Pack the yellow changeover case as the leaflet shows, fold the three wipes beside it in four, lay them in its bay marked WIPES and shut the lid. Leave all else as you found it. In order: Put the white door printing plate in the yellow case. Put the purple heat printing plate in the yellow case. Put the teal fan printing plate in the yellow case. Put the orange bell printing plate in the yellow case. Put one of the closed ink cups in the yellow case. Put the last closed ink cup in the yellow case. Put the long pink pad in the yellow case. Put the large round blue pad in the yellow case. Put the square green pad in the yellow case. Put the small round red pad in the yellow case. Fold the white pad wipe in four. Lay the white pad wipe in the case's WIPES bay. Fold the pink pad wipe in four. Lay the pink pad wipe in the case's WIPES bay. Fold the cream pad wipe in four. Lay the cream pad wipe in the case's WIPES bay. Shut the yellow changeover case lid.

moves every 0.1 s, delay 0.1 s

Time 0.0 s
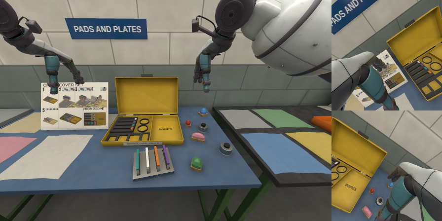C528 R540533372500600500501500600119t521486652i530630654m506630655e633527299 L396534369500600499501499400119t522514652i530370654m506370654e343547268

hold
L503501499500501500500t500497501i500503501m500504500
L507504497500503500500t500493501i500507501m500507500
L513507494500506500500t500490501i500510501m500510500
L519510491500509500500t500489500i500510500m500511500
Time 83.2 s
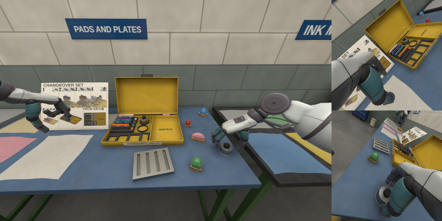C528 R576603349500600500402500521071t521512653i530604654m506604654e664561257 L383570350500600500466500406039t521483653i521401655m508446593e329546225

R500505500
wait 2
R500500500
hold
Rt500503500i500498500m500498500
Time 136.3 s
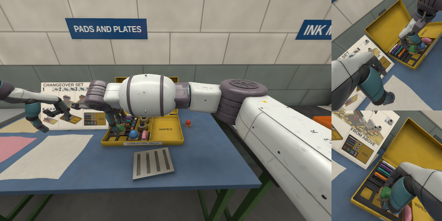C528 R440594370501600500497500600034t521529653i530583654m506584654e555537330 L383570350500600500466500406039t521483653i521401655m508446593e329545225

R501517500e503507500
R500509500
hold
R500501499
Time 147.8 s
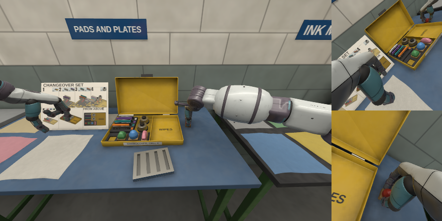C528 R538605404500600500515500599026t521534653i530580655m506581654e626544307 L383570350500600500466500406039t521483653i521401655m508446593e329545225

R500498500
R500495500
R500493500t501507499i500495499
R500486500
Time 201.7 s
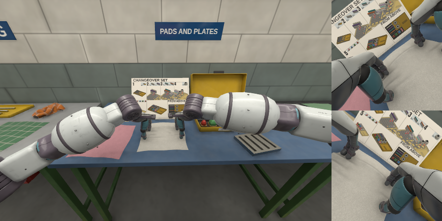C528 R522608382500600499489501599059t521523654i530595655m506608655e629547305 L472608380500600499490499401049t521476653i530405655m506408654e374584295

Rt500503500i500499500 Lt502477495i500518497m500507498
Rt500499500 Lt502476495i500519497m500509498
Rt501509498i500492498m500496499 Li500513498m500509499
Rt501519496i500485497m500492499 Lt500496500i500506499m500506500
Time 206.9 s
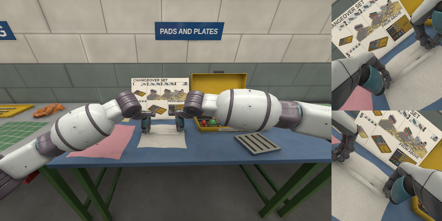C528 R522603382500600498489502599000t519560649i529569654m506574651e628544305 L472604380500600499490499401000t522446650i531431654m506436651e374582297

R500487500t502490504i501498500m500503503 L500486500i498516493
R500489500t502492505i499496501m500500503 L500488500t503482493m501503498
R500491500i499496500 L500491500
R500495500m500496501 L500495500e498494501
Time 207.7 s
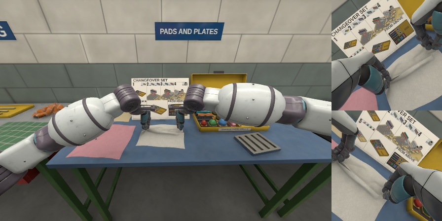C528 R522598382500600498489502599000t520551653i530566655m506570655e629542305 L472598380500600499490499401000t521444650i531431654m506437651e375579298

R500500500t501502499i500497499m500499499
Rt501504499i500496499m500500499
hold
Rt501502499i499498499m500501500
R500501500t501489501i500510501m499512502
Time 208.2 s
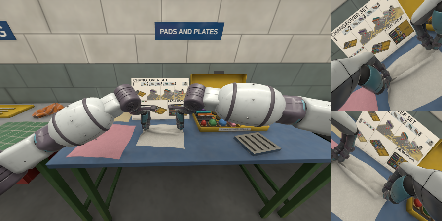C528 R522598382500600498489502599000t520552653i530565655m506568654e629542305 L472598380500600499490499401000t521443650i532432654m506438651e375579298

R499502500t500468502i501529501m500525502
R499503500t501465501i500534500m500529500
Rt500470500i499524499
R500502500t500483498i499516498m500516499
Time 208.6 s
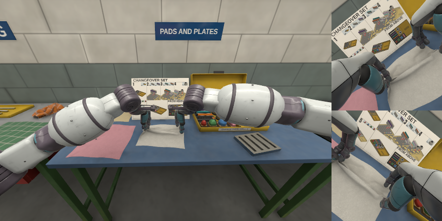C528 R522599382500600498489502599052t521522655i530594656m506593655e628542305 L472598380500600499490499401000t521443650i532432654m506438651e375579298

R500502500t500492499
R500503500500500499500
R499502500
R499502500
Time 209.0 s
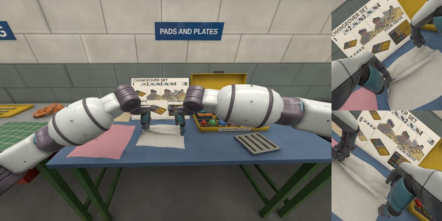C528 R522600382501600498489502599074t521510653i530605654m506605655e628543305 L472598380500600499490499401000t521443650i532432654m506438651e375579298

R499502500
R500502500
R500502501
R500503501
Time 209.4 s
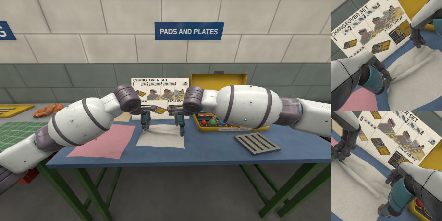C528 R522601382501600498489502599075t521510654i530605654m506605655e628543305 L472598380500600499490499401000t521443650i532432654m506438651e375579298

R499503500
hold
R500502500
R500502500
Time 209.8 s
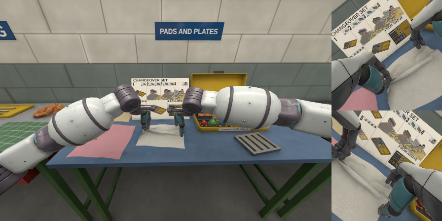C528 R522602382501600498489502599075t521510654i530605654m506605655e628544305 L472598380500600499490498401000t521443650i532432654m506438651e375579298

R500502500500500499500
R499502500
R499502500
R499502500
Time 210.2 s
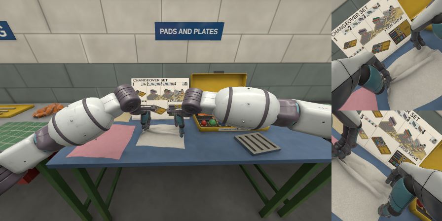C528 R521603382502600498489502599075t521510654i530605654m506605655e627544306 L472598380500600499490499401000t521443650i532432654m506438651e375579298

R500502500
R500503500
R500505500
R500507500
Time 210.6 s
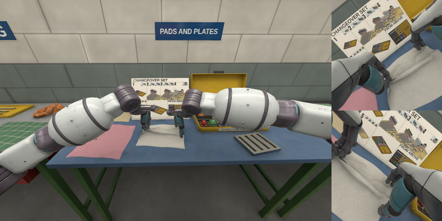C528 R521604382502600498489502599075t521510654i530605654m506605655e627545306 L472598380500600499490499401000t521443650i532432654m506438651e375579298

R500509500
R500510500
R500509500
R500507500e500501500
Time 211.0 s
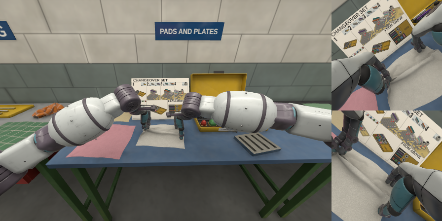C528 R521607382502600498489502599075t521510654i530605654m506605655e627546306 L472598380500600499490499401000t521443650i532432654m506438651e375579298

R500505500e500499500
R500504500500500500500
R500504500m500501500
hold
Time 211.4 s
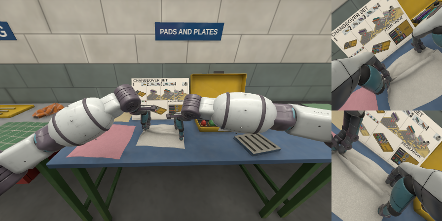C528 R521608382502600499489501599074t521510654i530605654m506604654e627547306 L472598380500600499490499401000t521443650i532432654m506438651e375579298

hold
Rm500502501
Rt500502500i500497501m500498501
Rt500504500i500494501m500495501
Ri500495500m500495500
Rt500504500m500495500
Rt500504500m500495500
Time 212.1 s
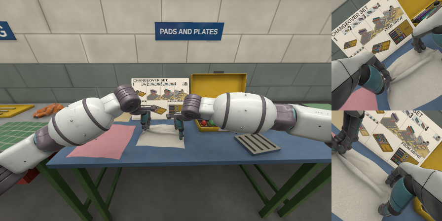C528 R521608382502600500490500599069t521513654i530603655m506600655e627547306 L472598380500600499490499401000t521443650i532432654m506438651e375579298

Ri500495500m500495500 Lt503484493
Rt500504500m500495500
Rt500504500m500494500
Rt500504500i500495500m500494500 Li497517493
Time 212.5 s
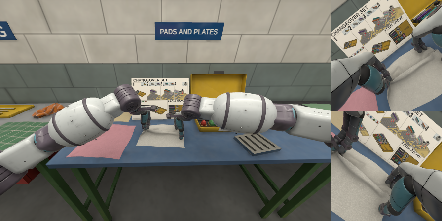C528 R521608382502600500490501599064t521515654i530603655m506595655e627547306 L472598380500600499490499401000t521443650i532432654m506438651e375579298

R500504499t500504500m500494500
Rt500504500m500494500
Rt500505500i500495500m500494500
Ri500495500m500494499
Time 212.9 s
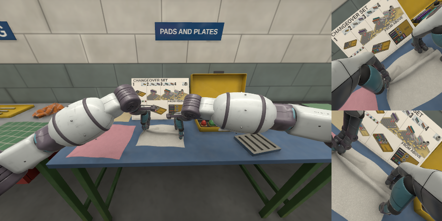C528 R521608382502600500489501599057t521518654i529600655m506591655e627547306 L472598380500600499490499401000t520443650i530431654m506437651e375579298

Rt500505500i500495500m500493499
Rt500505500i500495500m500493499
Rt500505500m500495500
Rt500506500m500495500
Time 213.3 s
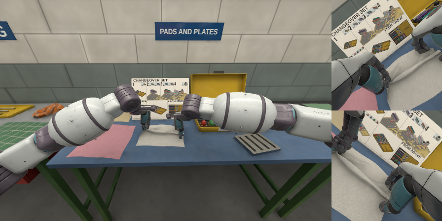C528 R521608382502600499489501599050t521521654i529598655m506584654e627547306 L472598380500600499490499401000t520443650i530431654m506437651e375579298

Rt501506500i501495500m500495500
Rt501507500i501495500m500495500
Rt500507499i500495500m500495500
Rt500508499i500494500m500495500
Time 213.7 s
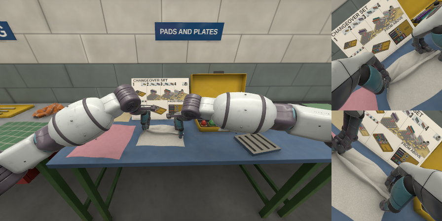C528 R521608382502600499490501599043t521524654i530596655m506579655e627547306 L472598380500600499490499401000t520443650i530431654m506437651e375579298

Rt500507499m500494499
Rt500505500i500494500m500494500
Rt500504500i500493499m500494499
Rt500504500m500495500
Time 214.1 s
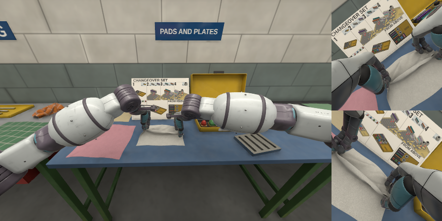C528 R521608383502600500490500599031t521533653i530595655m506573655e627547306 L472598380500600499490499401000t520443650i530431654m506437651e375579298

Rt500504500m500494500
Rt500504500i500495500m500495500
Rt500504500i500496500m500494500
Rt500505500i500496500m500499499
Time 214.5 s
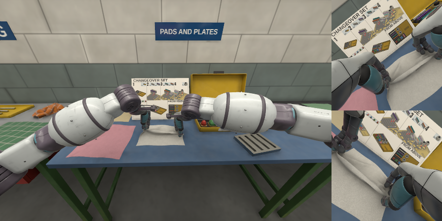C528 R521608382502600499489501599021t521536654i530587655m506568655e627546306 L472598380500600499490499401000t520443650i530431654m506437651e375579298

Rt500506500i500495500
Rt500506499i500496500
Rt500506500i500495500
Rt500506500i500494500
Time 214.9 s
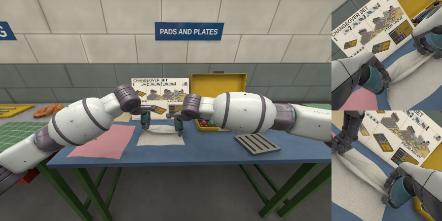C528 R521608382502600499489501599015t521541653i530585655m506568654e627547306 L472598380500600499490499401000t520443650i530431654m506437651e375579298

Rt500505500i500494500
Rt500506499i500493499
Rt500506499i500492499
Ri500491499
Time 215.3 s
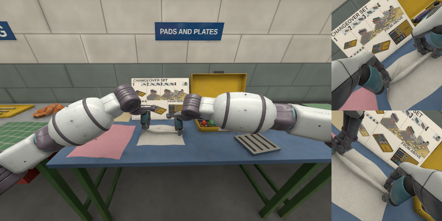C528 R521608383502600500490501599009t522546653i530582655m506568654e627547306 L472598380500600499490499401000t520443650i530431654m506437651e375579298

Rt499504500
Rt499504500i500492499
Rt499504500i500492499
Rt499505500i500491499
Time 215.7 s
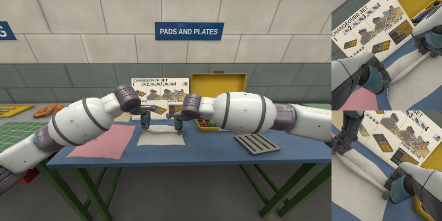C528 R521608383502600500490501599003t522550654i530578656m506568654e627547306 L472598380500600499490499401000t520443650i530431654m506437651e375579298

Rt499505500i500491499
Ri500490498
Ri500489498
Rt500503499i500492499
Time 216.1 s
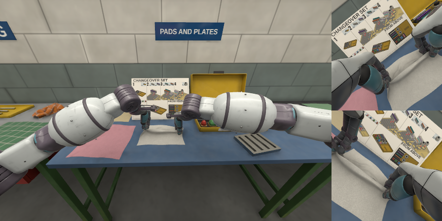C528 R521608383502600500490500599000t522553654i530575656m506569655e627547306 L472598380500600499490499401000t520443650i530431654m506437651e375579298

Rt501513495i500488496m500496498
Rt502524491i499481493m501492497
Rt503529487i499477490m501490495
Rm501490496
hold
hold
Ri499478491
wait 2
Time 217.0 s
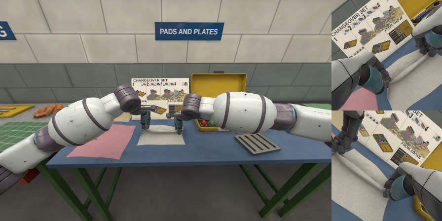C528 R521608383502600500489501599000t522556653i529573656m506568655e627547306 L472598380500600499490499401000t520443650i530431654m506437651e375579298

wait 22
R501502499 L500498500
R501499499 L500495501
R501492499 L500492501
R500485499 L500489500
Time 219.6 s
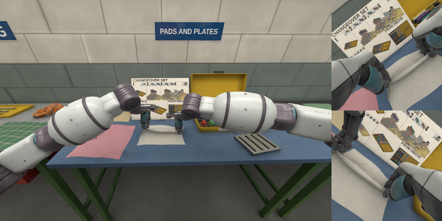C528 R521607382502600499489501599000t522556653i529573656m506568655e627546306 L472597380500600499490499401000t520443650i530431654m506437651e375579298

R500480500500500501500 L500486500
R500479500e503489498 L500485501
R501478500e501487499 L500485501
R500478500499500501500e501488499 L500485500
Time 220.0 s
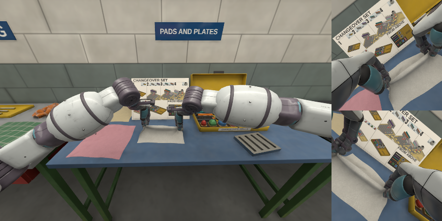C528 R521599382501600499489501599000t522556653i529573656m506568655e628543305 L472591380500600499490499401000t520443650i530431654m506437651e375577299

R500479500 L499485500
R500479500 L500485501
R500479499 L500485501
R500478499 L500485500
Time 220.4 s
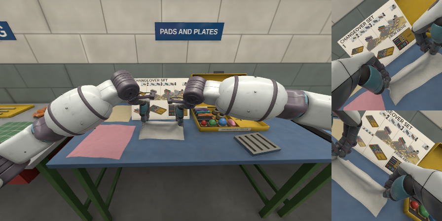C528 R521589382500600498489502599000t522556653i529573656m506568655e628538305 L472584380500600499490499401000t520443650i530431654m506437651e376573302

R500478499 L500485500
R500479499e499489500 L500485500
R500479499e499487500 L500485500e501490504
R500479499e498488500 L500486501
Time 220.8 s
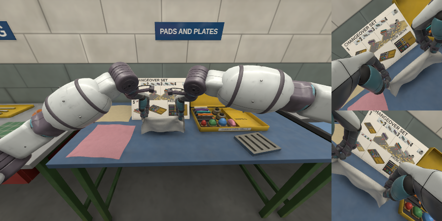C528 R521581381500600498489502599000t522556653i529573656m506568655e628534305 L472578380500600499490499401000t520443650i530431654m506437651e377571303

R500479500 L500485501
R500483500 L500488500
R500487500 L500491500
R500492500 L500495500
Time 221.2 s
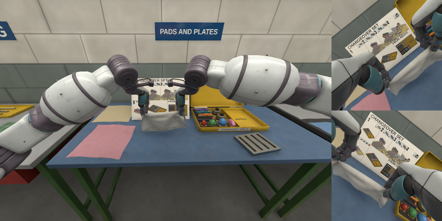C528 R521573381500600498489502599000t522556653i529573656m506568655e627531305 L472573381500600499490499401000t520443650i530431654m506437651e378567304

R500496500 L500497500
hold
hold
hold
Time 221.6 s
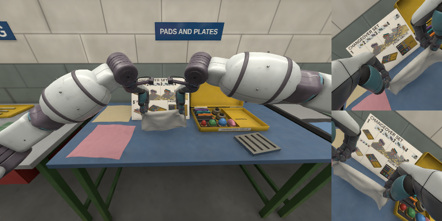C528 R521571381500600498489502599000t522556653i529573656m506568655e627530305 L472572380500600499490499401000t520443650i530431654m506437651e378567305

hold
hold
hold
hold
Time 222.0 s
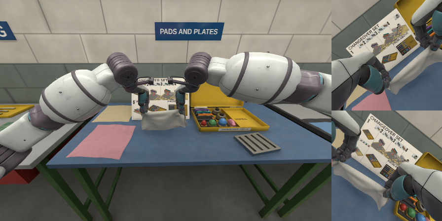C528 R521571381500600498489502599000t522556653i529573656m506568655e627530305 L472572380500600499490499401000t520443650i530431654m506437651e378567305

hold
hold
hold
hold
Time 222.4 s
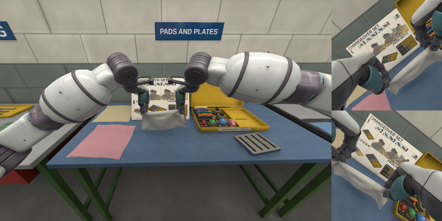C528 R521571381500600498489502599000t522556653i529573656m506568655e627530305 L472572380500600499490499401000t520443650i530431654m506437651e378567305

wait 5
R500501497 L500501497
R500502494 L500501493
R500503489 L500501489499500500500
R500504486 L500502485
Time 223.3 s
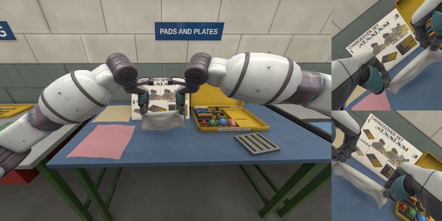C528 R521572379500600498489502599000t522556653i529573656m506568655e628530304 L472572378500600499490498401000t520443650i530431654m506437651e377567304

R500506483e506499495 L500503481
R500507482499500500500 L500503480499500500500
R500506481 L500502479
R500507481 L500502480
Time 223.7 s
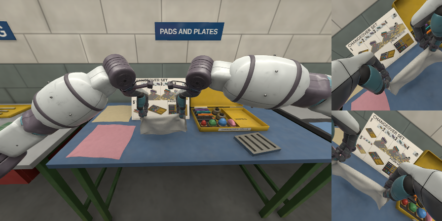C528 R521574372500600498489502599000t522556653i529573656m506568655e631531302 L472573371500600497490497401000t520443650i530431654m506437651e375568302

R500507482 L500504484498500500500
R500508485498500500500 L500507490497500501500
R500509492497500499500 L500511501496500501500
R500511501496500499500 L501514510495500501500
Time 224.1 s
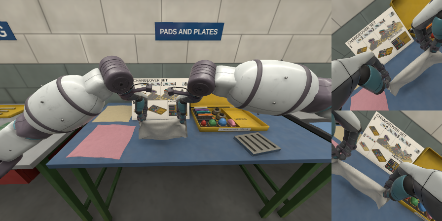C528 R521578365500600496489504599000t522556653i529573656m506568655e632533301 L472575365499600495490495401000t520443650i530431654m506437651e374570301

R499513509495500500500e494501505 L501515515494500500500
R500515514495500500500 L500515516495500500500e505501504
R500514515495500499500 L499515517495500501500
R500514514495500499500 L500515516495500501500
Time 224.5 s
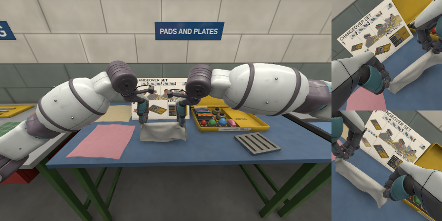C528 R521582368501600490489510599000t522556653i529573656m506568655e630533303 L472580369499599488490488401000t520443650i530431654m506437651e376571302

R500515515494500500500 L501516516495500500500
R501515516495500500500 L500515516495500500500
R501514516495500499500 L500515516495500501500
R500514515495500499500 L500515516496500501500
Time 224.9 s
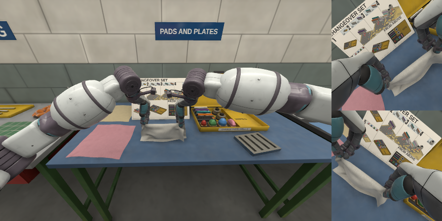C528 R521588374502598482489518598000t522556653i529573656m506568655e626536306 L472587376498598480490480403000t520443650i530431654m506437651e380572304

R499514515495500499500 L500515516496500501500
R500515516495501500500 L500515516495500500500
R500514516495500500500e487503509 L501515516495500500500
R501514516494500499500 L500515517495500501500
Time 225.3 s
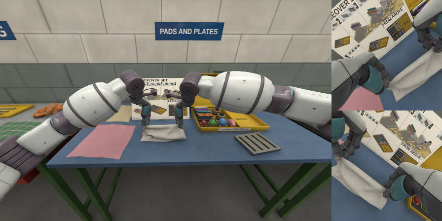C528 R521595381503596473490527596000t522556653i529573656m506568655e620539311 L472594383497596471490471405000t520443650i530431654m506437651e386574308

R500513516495500499500 L499515517495500501500
R500514515495500500500 L500515516495500501500
R500514516495500500500 L500515516496500501500
R500513516495500499500 L501513517496500501500
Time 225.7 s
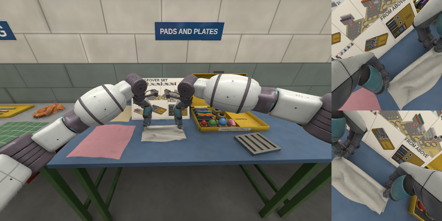C528 R521600386504594466490534593000t522556653i529573656m506568655e616541313 L472600389496593465490464407000t520443650i530431654m506437651e390574310

R500509516496500499500 L500511517496500500500
R500507515497500499500 L500509515497500500500
R500504512498500500500 L500506512498500500500e507497504
R500502508498500500500 L500503508499500501500e505495504
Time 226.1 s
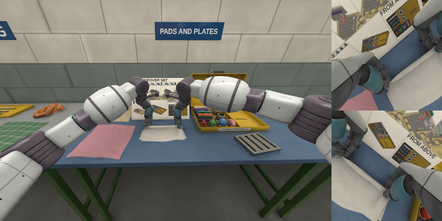C528 R521605393505591459490541591000t522556653i529573656m506568655e609544317 L472605396496591458490458410000t520443650i530432654m506437651e397574314

L500500504
R500500501
hold
hold
